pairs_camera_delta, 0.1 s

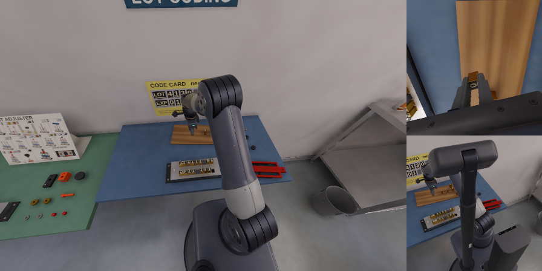R -69 -26 828, 0 64 77, -26 -74 62, 15. Base. Head -6 50. Camera 713, 0 -64 -77

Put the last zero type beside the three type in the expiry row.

position x=+17 y=+20 z=-24 rotation rx=-0.5 ry=+16.2 rz=+19.5 grip=-15 | base forward=+0 left=+0 turn_left=+0.0
